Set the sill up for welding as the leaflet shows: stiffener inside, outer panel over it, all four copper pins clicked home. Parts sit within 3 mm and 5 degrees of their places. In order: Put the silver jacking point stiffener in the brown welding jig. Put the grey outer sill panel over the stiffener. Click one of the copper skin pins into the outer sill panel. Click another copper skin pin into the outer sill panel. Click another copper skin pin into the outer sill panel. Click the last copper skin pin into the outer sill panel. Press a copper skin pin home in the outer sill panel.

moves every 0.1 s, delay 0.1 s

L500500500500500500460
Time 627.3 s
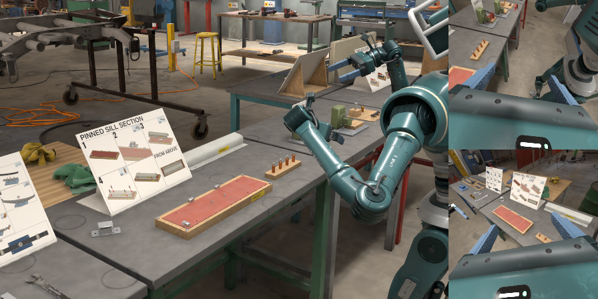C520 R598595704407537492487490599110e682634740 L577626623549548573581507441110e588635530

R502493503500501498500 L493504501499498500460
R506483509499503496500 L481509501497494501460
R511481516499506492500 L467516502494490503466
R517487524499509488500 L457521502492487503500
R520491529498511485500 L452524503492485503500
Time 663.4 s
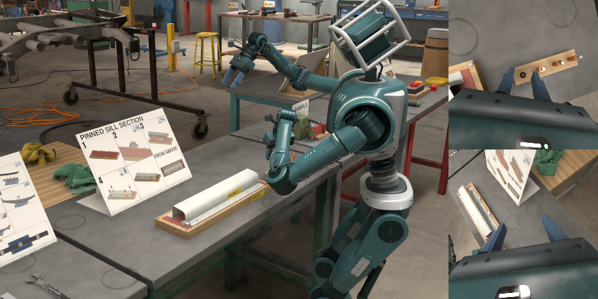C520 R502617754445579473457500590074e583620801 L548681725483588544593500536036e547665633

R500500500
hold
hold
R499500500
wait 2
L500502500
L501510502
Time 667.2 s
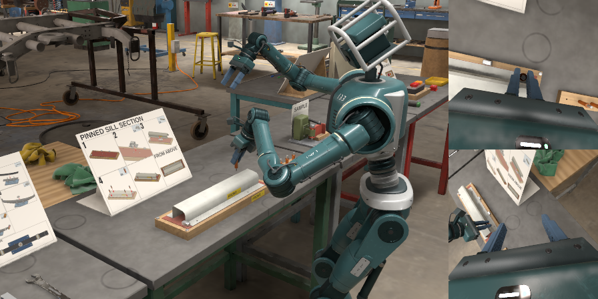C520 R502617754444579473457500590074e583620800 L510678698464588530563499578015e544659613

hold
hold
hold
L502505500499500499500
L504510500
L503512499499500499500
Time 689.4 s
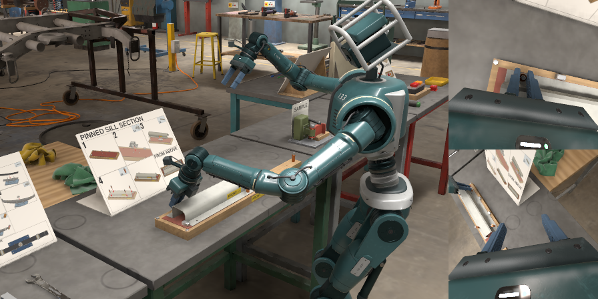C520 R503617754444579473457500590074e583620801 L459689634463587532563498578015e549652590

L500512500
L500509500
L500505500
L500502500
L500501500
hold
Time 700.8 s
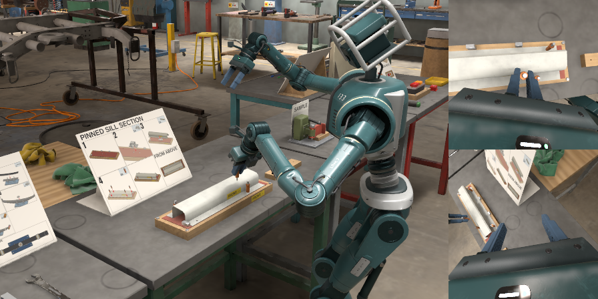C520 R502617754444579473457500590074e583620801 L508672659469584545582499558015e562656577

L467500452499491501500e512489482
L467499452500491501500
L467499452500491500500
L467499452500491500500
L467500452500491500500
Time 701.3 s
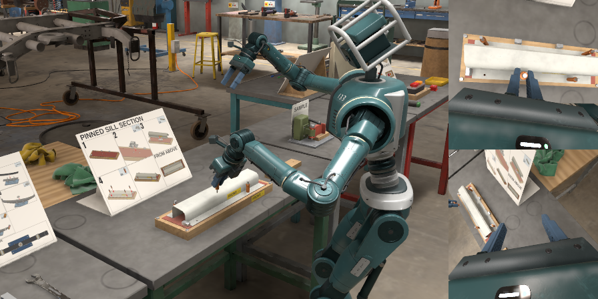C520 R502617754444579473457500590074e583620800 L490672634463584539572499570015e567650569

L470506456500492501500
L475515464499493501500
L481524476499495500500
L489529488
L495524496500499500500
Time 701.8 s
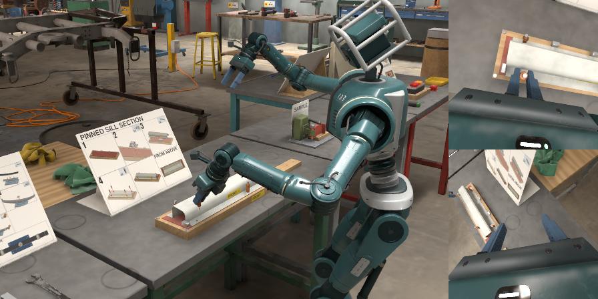C520 R502617754444579473457500590074e583620800 L479681618459584535564499577015e568650568

L498512498
hold
hold
hold
L499504502
L498508504501500499500
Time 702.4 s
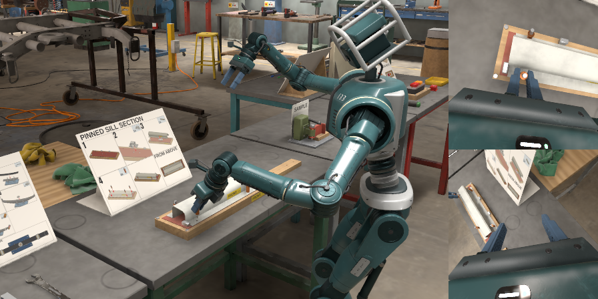C520 R502617754444579473457500590074e583620800 L478685618459584534564500577015e568651569

L498510503
L499509501
L500509500
L500509500
L500512500
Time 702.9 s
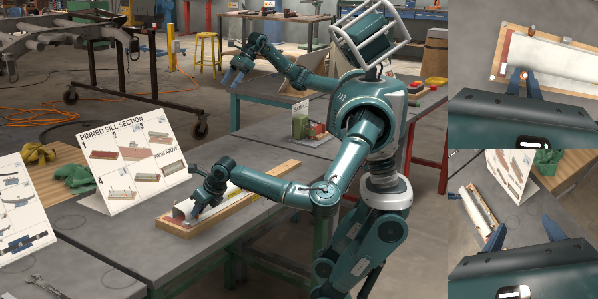C520 R502617754444579473457500590074e583620800 L478689619459584535564499577015e568653570

L500513500
hold
hold
L500505500
L500500500
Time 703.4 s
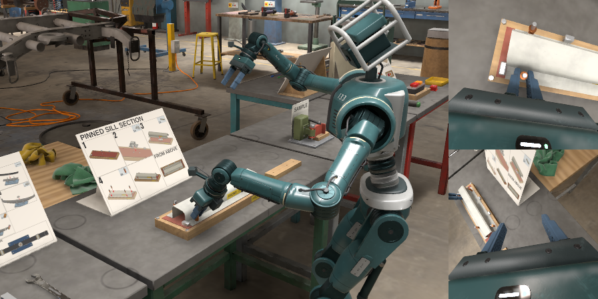C520 R502617754444579473457500590074e583620800 L477691619459584536564499577015e569654570

L500499500
hold
hold
L500499499500500500521
hold
hold
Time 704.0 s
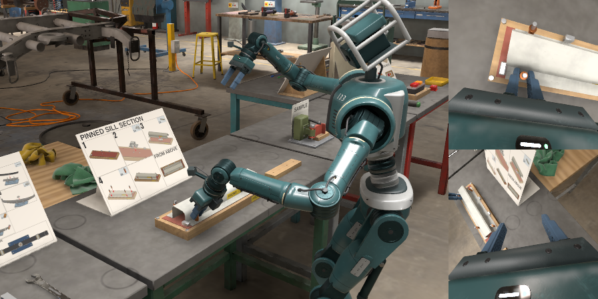C520 R502617754444579473457500590074e583620800 L477690618459584535564498577026e568653570

L501500500
hold
hold
L500494500
L500482500
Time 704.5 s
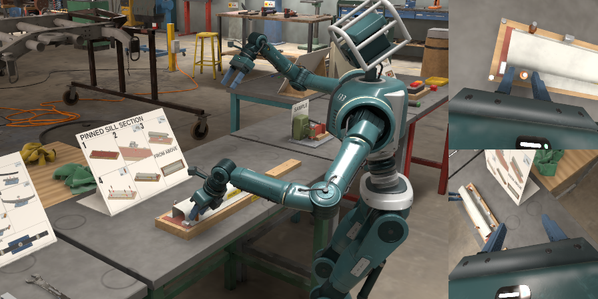C520 R502617754444579473457500590074e583620800 L478690618460584535564498577036e568653570

L503470498
L508463494
L516463487500500500540e509484486
L525466480500500500540e520480479
L531470475500500500540
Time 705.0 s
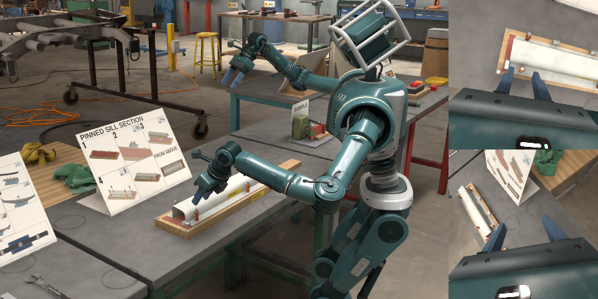C520 R502617754445579473457500590074e583620800 L484672613459584535563499577047e572645563

L532471474500500500533
L528475478
L522480483
L513488490
L505495496
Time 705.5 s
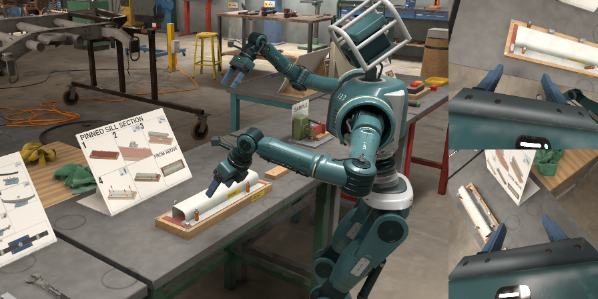C520 R502617754444579473457500590074e583620801 L497661603459584535563499577080e587625553

L501499499
hold
hold
L492507505500500500460
L483514512500500500460
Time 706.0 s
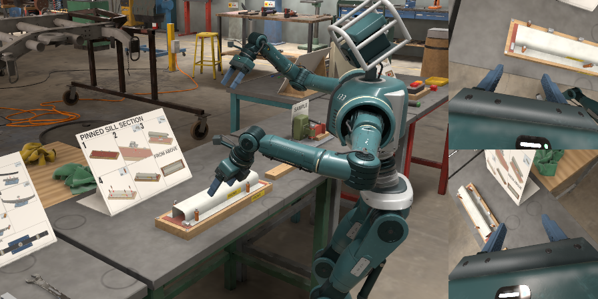C520 R502617754444579473457500590074e583620801 L496661603459584535563499577078e586627553

L475521520500500499460
L472524524500500500467
L471525525
L473526523
L479527517
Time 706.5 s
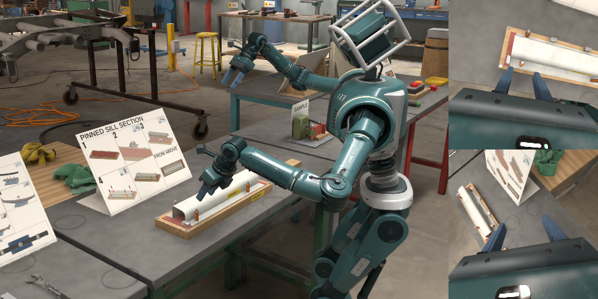C520 R502617754444579473457500590074e583620801 L482673615460584535564498577036e570647565

L486527510
L492526505
L497527502
L498525501
L498522501
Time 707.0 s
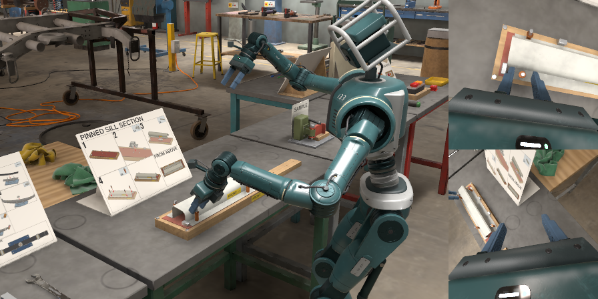C520 R502617754444579473457500590074e583620801 L478687618459584535564498577036e568653570

L499513501
hold
hold
hold
L500500500500500500465
hold
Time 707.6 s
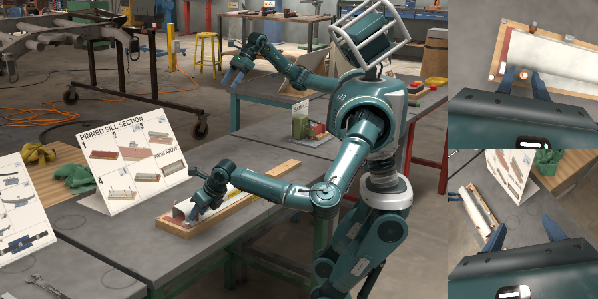C520 R502617754444579473457500590074e583620801 L478691619459584535564498577035e569654570

hold
hold
hold
hold
L500502500
L500506500
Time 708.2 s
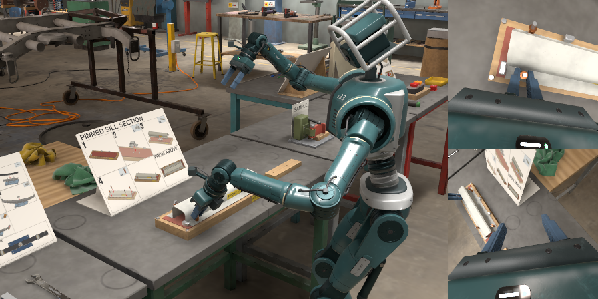C520 R502617754444579473457500590074e583620801 L478691619459584535564498577015e569654570

L500508500
hold
L500505500
L500500500
L500498500
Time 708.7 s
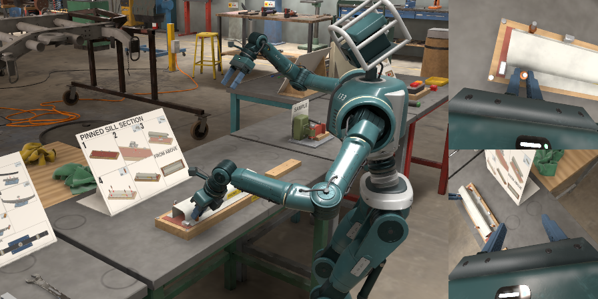C520 R502617754444579473457500590074e583620801 L478691619459584536564498577015e569654570

hold
hold
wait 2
L500498500500500500521
hold
hold
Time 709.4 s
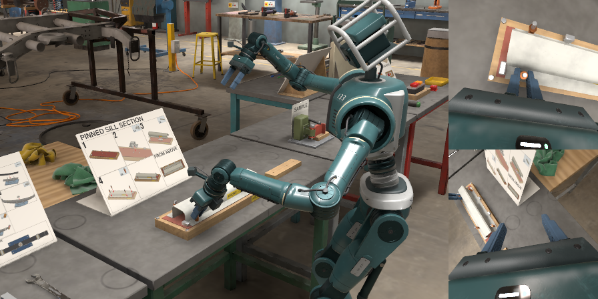C520 R502617754444579473457500590074e583620801 L477690619459584536564498577024e569654570

hold
hold
hold
L500494500
L500482500
L504470497
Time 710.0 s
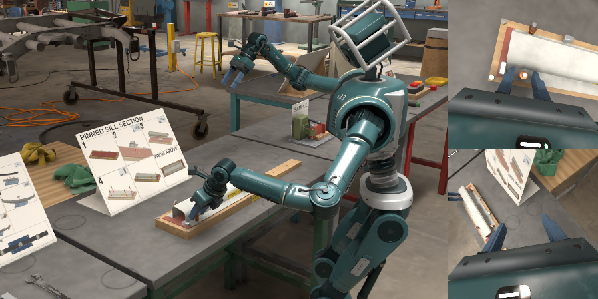C520 R502617754444579473457500590074e583620801 L478688619459584535564498577036e568653570

L509464493
L517464487500500500540
L525466480500500500540
L530469475500500499540
L531471474500500500534
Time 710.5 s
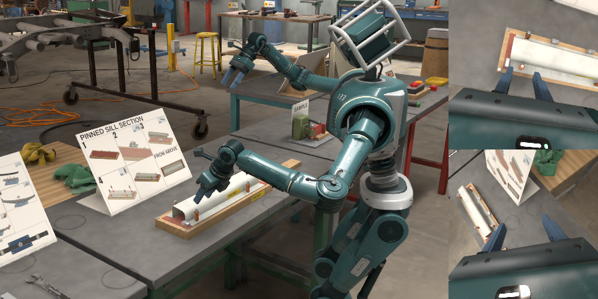C520 R502617754444579473457500590074e583620801 L486671612459584535563499577051e576641560

L528475478e531462477
L522481483
L513488490500501499500
hold
hold
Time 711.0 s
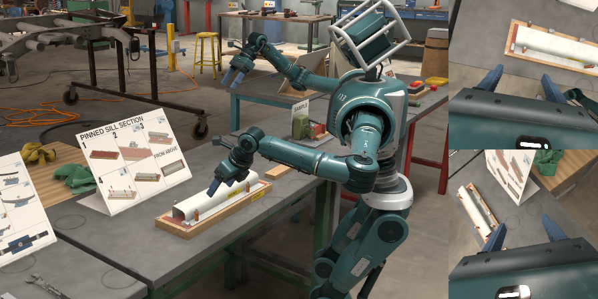C520 R502617754444579473457500590074e583620800 L497660603459584535564499577080e587625552

hold
hold
hold
hold
L501501500
hold
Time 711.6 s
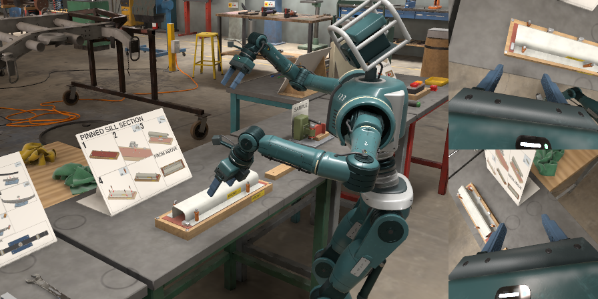C520 R502617754444579473457500590074e583620800 L497661603460584535564498577080e587625552

hold
hold
hold
hold
hold
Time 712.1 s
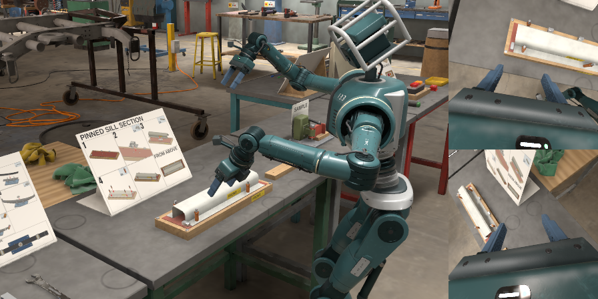C520 R502617754444579473457500590074e583620800 L497661603460584535564498577080e587624552

hold
hold
hold
hold
hold
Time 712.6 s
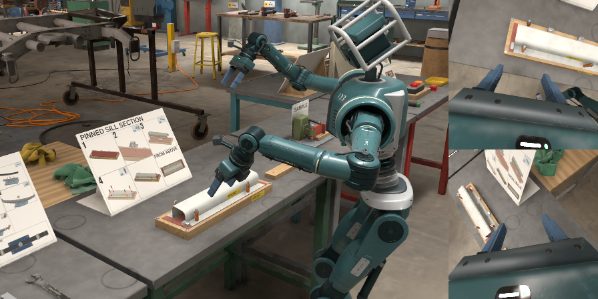C520 R502617754444579473457500590074e583620800 L497661603460584535564498577080e587624552

done
